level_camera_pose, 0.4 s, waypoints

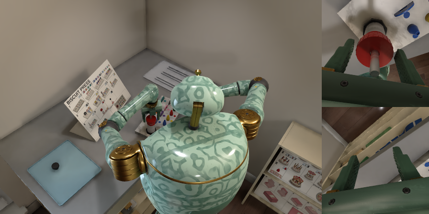R 216 1111 925, 0 100 1, -91 0 -42, 58. L -31 1080 923, 0 100 1, 97 0 24, 69. Base. Camera 1215, 2 73 68, 100 -2 0
R554778481500600501409500458058 L492770481500600501597500524069 B500500500

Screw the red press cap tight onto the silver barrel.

L492770481500600500536500593069
